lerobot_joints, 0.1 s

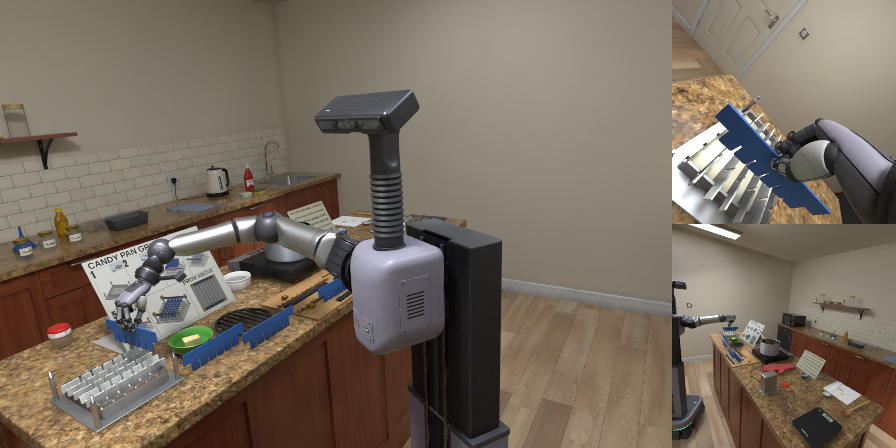R joints 120 68 51 69 -44 -49 -48, 574 -390 150, 12 7 -99, 86 49 14, 0, tips 12 35 104, 20 44 105, 4 45 105, -8 36 47. Torso joints 827. Base. Camera 508 793 657, -38 -89 -26, -91 41 -8
{"j1.pos": 120.0, "j2.pos": 68.2, "j3.pos": 50.7, "j4.pos": 68.6, "j5.pos": -44.3, "j6.pos": -48.8, "j7.pos": -47.7, "grip.pos": 0, "thumb_x.pos": 12.2, "thumb_y.pos": 34.9, "thumb_z.pos": 103.7, "index_x.pos": 19.7, "index_y.pos": 43.7, "index_z.pos": 105.1, "middle_x.pos": 4.2, "middle_y.pos": 44.9, "middle_z.pos": 104.8, "ring_x.pos": -8.2, "ring_y.pos": 35.9, "ring_z.pos": 46.6, "t1.pos": 827.3, "forward.pos": 0.0, "left.pos": 0.0, "turn_left.pos": 0.0}

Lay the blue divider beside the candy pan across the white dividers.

{"j1.pos": 120.1, "j2.pos": 68.2, "j3.pos": 50.7, "j4.pos": 68.6, "j5.pos": -44.4, "j6.pos": -48.8, "j7.pos": -47.7, "grip.pos": 0, "thumb_x.pos": 18.5, "thumb_y.pos": 65.0, "thumb_z.pos": 86.6, "index_x.pos": 15.7, "index_y.pos": 27.6, "index_z.pos": 96.8, "middle_x.pos": 4.3, "middle_y.pos": 29.6, "middle_z.pos": 95.2, "ring_x.pos": -8.2, "ring_y.pos": 35.9, "ring_z.pos": 46.5, "t1.pos": 827.3, "forward.pos": -0.1, "left.pos": 0.0, "turn_left.pos": 0.0}
